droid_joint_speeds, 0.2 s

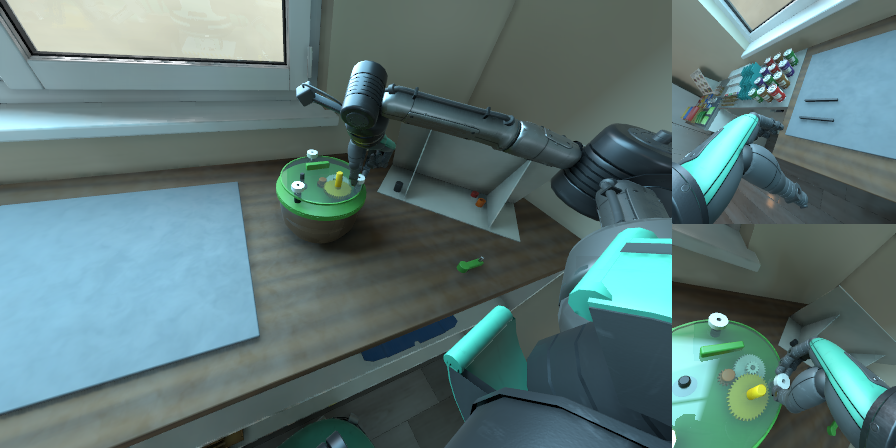R joints 107 76 -90 120 56 -102 100, 490 -374 155, 2 -2 -100, 49 -87 3, 16, tips 16 29 124, 23 59 124, 7 62 125, -10 40 59, -21 40 53. L joints 13 53 37 135 49 -116 37, 389 428 212, 0 0 -100, -86 -51 0, 96, tips 15 12 123, 21 -106 124, 4 -106 125, -13 -107 122, -28 -104 102. Torso joints 181. Base. Head -35 35. Camera 161 -50 448, 54 -47 -70, -56 -82 12

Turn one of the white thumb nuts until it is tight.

[-0.12, -0.47, 0.10, -0.47, 0.21, -0.76, 1.07, 0.97, 0.003, -0.076, 0.020, 0.002, 0.025, 0.005, 0.005, 0.056, 0.016, -0.002, -0.001, 0.009, -0.003, 0.000, 0.006, 0.00, 0.00, 0.01, 0.01, 0.00, -0.01, 0.00, 0.00, 0.000, 0.000, 0.000, 0.000, 0.000, 0.000, 0.000, 0.000, 0.000, 0.000, 0.000, 0.000, 0.000, 0.000, 0.000, 0.001, 0.000, 0.000, 0.00, 0.00, 0.00]
